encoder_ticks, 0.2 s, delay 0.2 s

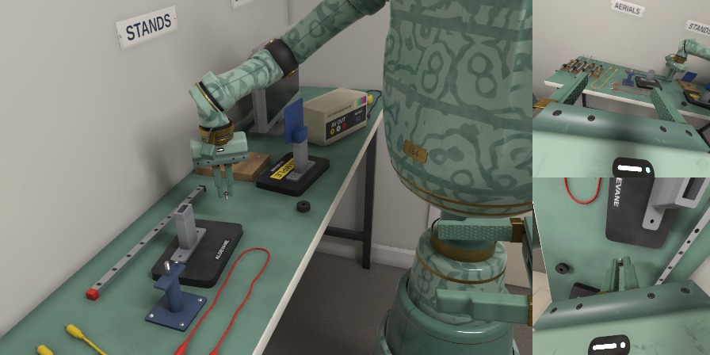R joints 38 42 -50 100 92 -116 8, 419 -257 90, -2 -1 -100, 96 -27 -2, 10. L joints -44 48 22 127 -53 32 -99, 344 292 257, 74 -66 -12, -67 -74 -2, 110. Torso joints 449. Base. Camera 645 570 567, -32 -82 -47, -92 39 -7
2480,2524,1480,3187,3091,723,2134,10,1547,2592,2299,3497,1444,2409,921,110,449,0,0,2048

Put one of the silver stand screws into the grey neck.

2565,2335,1447,3006,3038,702,2280,0,1547,2591,2300,3497,1445,2410,921,110,449,0,0,2048
